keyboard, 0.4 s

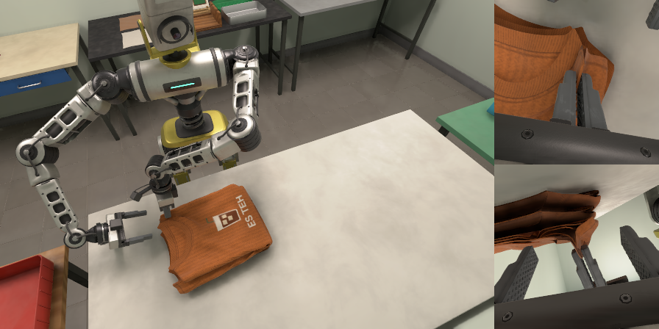R -394 842 420, 84 38 39, -42 0 91, 90. L -317 820 452, -8 97 -23, -44 17 88, 4. Base. Camera 912, -3 78 63, 100 4 0

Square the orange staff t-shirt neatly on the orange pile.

R> a1 f2 w7 L> d4 r5 s4 i1 j2 x3
